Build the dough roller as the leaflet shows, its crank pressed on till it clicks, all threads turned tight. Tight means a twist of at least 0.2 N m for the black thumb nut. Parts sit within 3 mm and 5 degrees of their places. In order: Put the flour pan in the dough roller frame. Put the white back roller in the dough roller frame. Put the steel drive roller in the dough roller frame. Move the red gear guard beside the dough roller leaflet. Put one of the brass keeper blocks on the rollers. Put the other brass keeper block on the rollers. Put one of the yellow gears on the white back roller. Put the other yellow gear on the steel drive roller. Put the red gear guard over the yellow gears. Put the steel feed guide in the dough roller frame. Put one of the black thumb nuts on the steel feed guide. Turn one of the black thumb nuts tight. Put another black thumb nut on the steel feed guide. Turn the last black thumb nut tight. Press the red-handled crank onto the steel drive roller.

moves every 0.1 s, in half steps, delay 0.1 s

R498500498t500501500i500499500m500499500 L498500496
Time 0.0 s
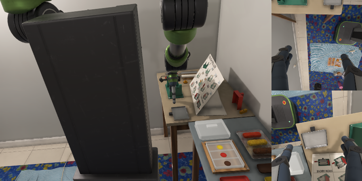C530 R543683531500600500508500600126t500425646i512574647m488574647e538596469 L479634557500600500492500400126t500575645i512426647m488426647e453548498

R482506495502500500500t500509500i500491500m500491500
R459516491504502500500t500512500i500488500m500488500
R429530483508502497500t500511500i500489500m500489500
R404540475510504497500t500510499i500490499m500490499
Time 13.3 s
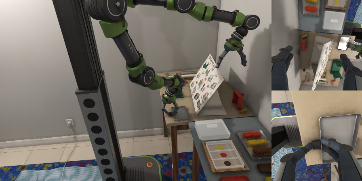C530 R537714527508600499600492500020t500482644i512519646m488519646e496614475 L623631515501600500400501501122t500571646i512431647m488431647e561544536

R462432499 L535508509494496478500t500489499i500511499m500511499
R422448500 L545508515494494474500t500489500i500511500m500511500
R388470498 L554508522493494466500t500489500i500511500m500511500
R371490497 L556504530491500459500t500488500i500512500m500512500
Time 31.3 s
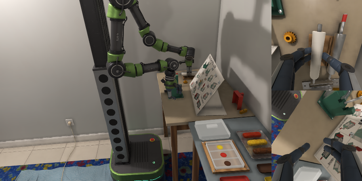C530 R550689541534591524566459563036t500473646i512526646m488526646e460618517 L595706652501600507512493599024t500521644i512479646m488479646e515615632

hold
Lt500483494i500514495m500514495
hold
Lt500482492i500516494m500516494
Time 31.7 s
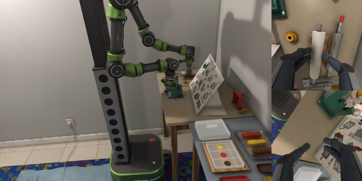C530 R550689541534591524566459563036t500473646i512526646m488526646e460618517 L595704652501600507512493599024t500521645i512479646m488479646e514615632

L496486496500498496500
L491466489495492492500t500480492i500517494m500517494
L480440475489480485500
L467418456480464475500t500479491i500518494m500519493
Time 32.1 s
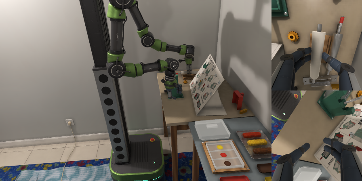C530 R550689541534591524566459563036t500473646i512526646m488526646e460618517 L594702651503600506510494599024t500520644i512479646m488479646e512616632

L453406439472452470500
L447400430467444464500t500478490i500519493m500520492
L440406422463438465500
L438422414463432467500t500476489i500521492m500521492
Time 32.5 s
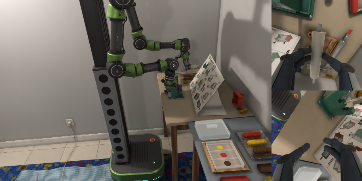C530 R550689541534591524566459563036t500473646i512526646m488526646e460618517 L588687642519598494485509598023t500520644i512479646m488479646e497619632

L433446409462428471500
L433470405462424475500t500475488i500522491m500522491
L433490405462422479500
L433500403462420481500t500473487i500523491m500523490
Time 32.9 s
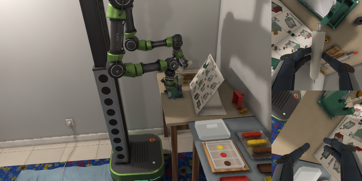C530 R550689541534591524566459563036t500473646i512526646m488526646e460618517 L579678627539591487452533581023t500520644i512480646m488480646e481620633

L433506403465420483500
L433510403465418483500t500472486i500524490m500524489
L433520405465420485500
L433534407463422489500t500471485i500525489m500525489
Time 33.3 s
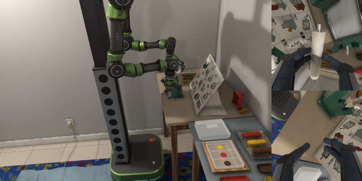C530 R550689541534591524566459563036t500473646i512526646m488526646e460618517 L569678612554584491428552546023t500520644i512480646m488480646e471619637

L438542418467430494500
L447542434474444498500t500470484i500526489m500526488
L463534457482460501500
L478524476t500468483i500527488m500528488
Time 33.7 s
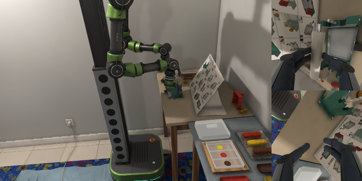C530 R550689541534591524566459563036t500473646i512526646m488526646e460618517 L559684600559580499420559509023t500520644i512480646m488480646e467618642

hold
Lt500467482i500528487m500529487
L498502498498500500500
Lt500466481i500530487m500530486
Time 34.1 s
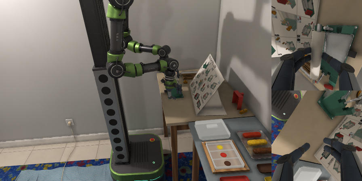C530 R550689541534591524566459563036t500473646i512526646m488526646e460618517 L558686598559581500419559501023t500520644i512480646m488480646e467618643

hold
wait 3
L500500500486500501500
L500502500476498500500
L500508500474498500500
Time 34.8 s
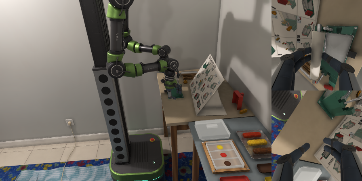C530 R550689541534591524566459563036t500473646i512526646m488526646e460618517 L558686598559581498419559500023t500520644i512480646m488480646e467618643

L500516500482498499500
L500520500490500499500
L498522500
L498516504
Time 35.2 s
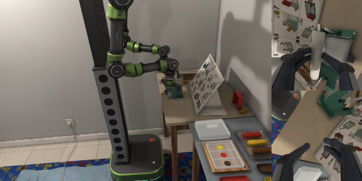C530 R549689541534591524566459563036t500473646i512526646m488526646e460618517 L558688597559580489419558493023t500520644i512480646m488480646e464618643

L499510508
L499504510502500500500
L499504508504500500500
L498508504508500499500
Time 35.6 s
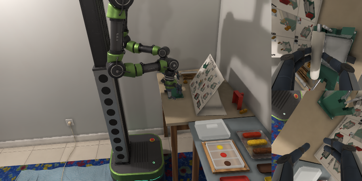C530 R550689541534591524566459563036t500473646i512526646m488526646e460618517 L558690598559580489419558492023t500520644i512480646m488480646e463618642

L498514504514500499500
L500518502516500501500
L500518502516500501500
L500520500516498501500
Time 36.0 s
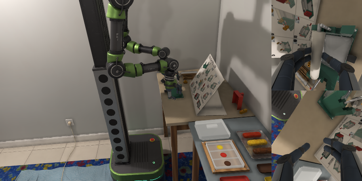C530 R549689540534591524566459562036t500473646i512526646m488526646e460618517 L558691598559580493419559496023t500520644i512480646m488480646e465618643

L498522498514500499500
L498524498510500499500
L498524498506500500500i500530485m500531485
L498518500
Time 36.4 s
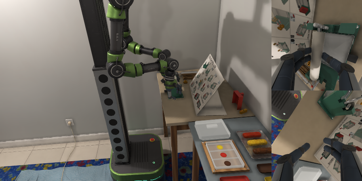C530 R550689541534591524566459563036t500473646i512526646m488526646e460618517 L558694598559581499419559500023t500520644i512480646m488480646e468618642

L500512500
hold
hold
hold
L500504500t500481492i500516494m500516494
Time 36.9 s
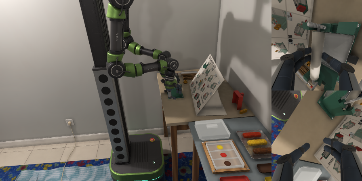C530 R549689541534591524566459563036t500473646i512526646m488526646e460618517 L558696598559581500419559501024t500521644i512479646m488479646e469619642

Lt500501500i500501500m500501500
Lt500501500i500499500m500499500
Lt500502500i500498500m500498500
Lt500503500i500497500m500497500
Lt500507500i500493500m500493500
Lt500507501
hold
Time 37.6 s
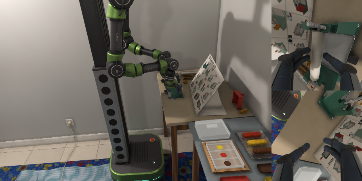C530 R550689541534591524566459563036t500473646i512526646m488526646e460618517 L558697598559581500419559501036t500527644i512474647m488474646e469619642

hold
hold
hold
hold
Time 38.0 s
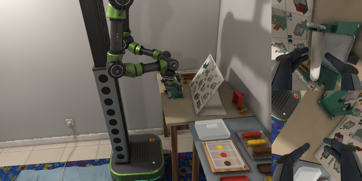C530 R549689541534591524566459563036t500473646i512526646m488526646e460618517 L558697598559581500419559501042t500530645i512471647m488471646e469619642

hold
hold
hold
hold
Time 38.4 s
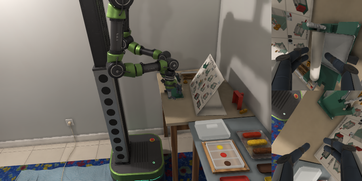C530 R550689541534591524566459563036t500473646i512526646m488526646e460618517 L558697598559581500419559501042t500530645i512471647m488471646e469619642

hold
L486484501
L472464502
L469438508500506500500
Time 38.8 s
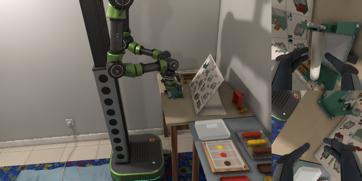C530 R550689541534591524566459563036t500473646i512526646m488526646e460618517 L557696598559581500419559501042t500530645i512471647m488471646e469619642

L477418520504514498500
L503408542510528497500
L531408564516542499500
L553420586522554502500
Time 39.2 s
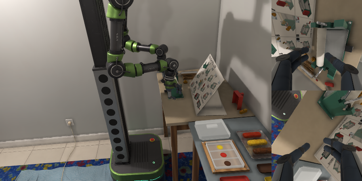C530 R549689541534591524566459563036t500473646i512526646m488526646e460618517 L554683602560580497420560510042t500530645i512471647m488471646e463617646

L564438600529564508500
L570468609533570514500
L575494613535574517500
L577520617536574521500
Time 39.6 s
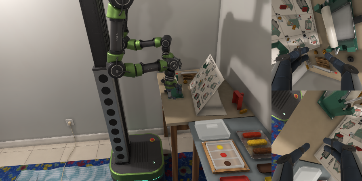C530 R549689541534591524566459563036t500473646i512526646m488526646e460618517 L564673617553584488428552545042t500530645i512471647m488471646e463618639

L577534617536574523500
L575544615536572525500
L575548613536572527500
L575550613536572527500
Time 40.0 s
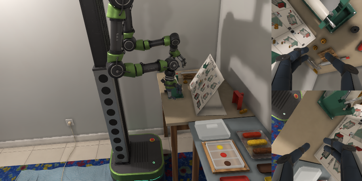C530 R550689541534591524566459563036t500473646i512526646m488526646e460618517 L576678635537592486448533579042t500530645i512471647m488471646e477620633

L574552611536572527500
L572558609536570525500
L570564603534566526500
L563576594532560526500
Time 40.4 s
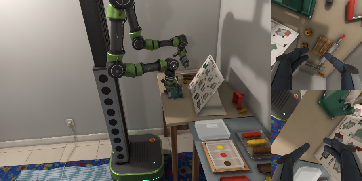C530 R550689541534591524566459563036t500473646i512526646m488526646e460618517 L587686652518598493479511597042t500530645i512471647m488471646e494620633

L556582580528552526500
L543578561522542522500
L529564542515530517500
L516542523509520509500
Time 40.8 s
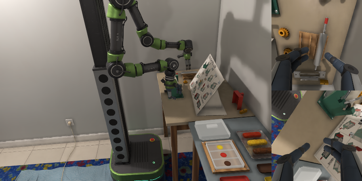C530 R550689541534591524566459563036t500473646i512526646m488526646e460618517 L596698665503600504506496600042t500530645i512471647m488471646e510616636

hold
hold
hold
L498504500
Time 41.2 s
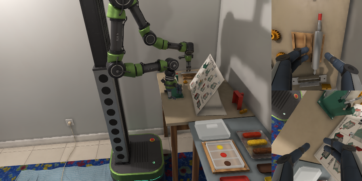C530 R550689541534591524566459563036t500473646i512526646m488526646e460618517 L597702667501600506513494599042t500530645i512471647m488471646e515614637

hold
hold
hold
hold
L500516502502498500500t500498500i500502500m500502500
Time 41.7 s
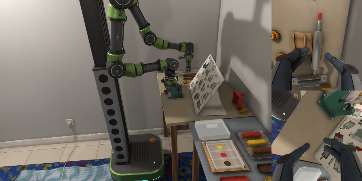C530 R550689541534591524566459563036t500473646i512526646m488526646e460618517 L597703667501600506513494599042t500530645i512471647m488471646e515614637

L500532502t500489497i500509498m500509498
L500542504t500496499i500503499m500503499
L500542504t500487497i500510498m500510498
L500538504t500504502i500498501m500498501
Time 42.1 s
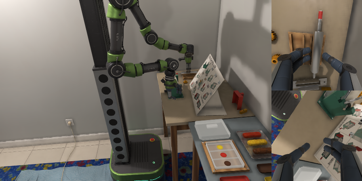C530 R550689541534591524566459563036t500473646i512526646m488526646e460618517 L597707668501600507512493599030t500523644i512476645m488476645e518613637

L498534502
L498524500
L498514500
hold
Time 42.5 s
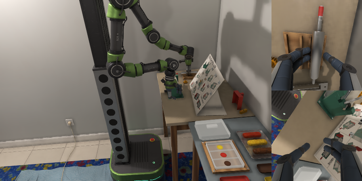C530 R550689541534591524566459563036t500473646i512526646m488526646e460618517 L597711668501600507512493599034t500527646i512475646m488475646e522612638

Li500498501m500498501
Li500497501m500497501
hold
Lt500495500i500503501m500503501
hold
Lt500495500
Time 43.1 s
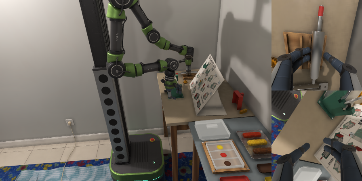C530 R549689541534591524566459563036t500473646i512526646m488526646e460618517 L597711668501600507512493599033t500526646i512476646m488476646e522611638

Lt500495500i500504501m500504501
Lt500499500i500504501m500504501
Li500504500m500505500
Lt500491497i500505498m500505498
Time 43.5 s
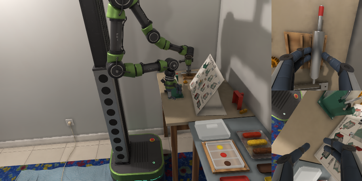C530 R549689540534591524566459562036t500473646i512526646m488526646e460618517 L597711668501600506512493599027t500522646i512478647m488478647e522612638

Lt500475489i500516494m500516494
Lt500463479i500526488m500526488
Lt500462477i500530487m500530487
Lt500464478m500530486
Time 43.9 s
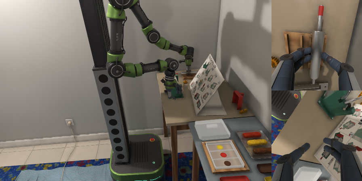C530 R550689540534591524566459563036t500473646i512526646m488526646e460618517 L597711668501600507512493599022t500519644i512479646m488479646e522612638

Lt500465479i500530486
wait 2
L496492502
L496478500
L498462500
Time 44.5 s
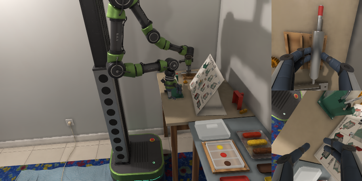C530 R550689541534591524566459563036t500473646i512526646m488526646e460618517 L597711668501600507512493599022t500518644i512479646m488479646e522612638

L500452500
L498458498
hold
hold
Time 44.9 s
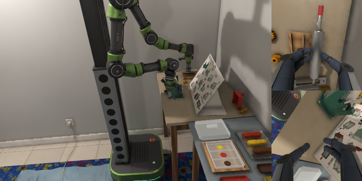C530 R550689541534591524566459563036t500473646i512526646m488526646e460618517 L597705668501600507512493599022t500518644i512479646m488479646e518614637

hold
hold
hold
L497476490498494494500
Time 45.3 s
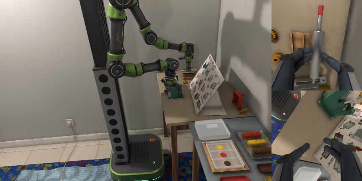C530 R550689541534591524566459563036t500473646i512526646m488526646e460618517 L597704668501600507512493599022t500518644i512479646m488479646e517614637

L494454476491484489500t500466480m500531486
L488430449480468479500
L480418425470456470500
L477410407463446465500
